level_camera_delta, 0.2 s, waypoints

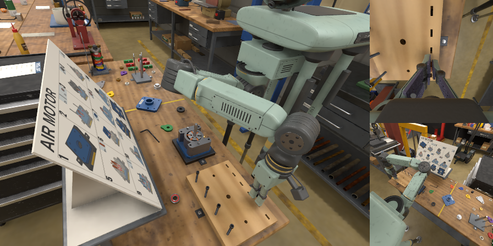R 246 492 284, 0 100 0, 89 0 45, 3. Base. Camera 524, 4 64 77, 100 -7 0

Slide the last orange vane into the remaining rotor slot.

R499484501500501500497 B500500500
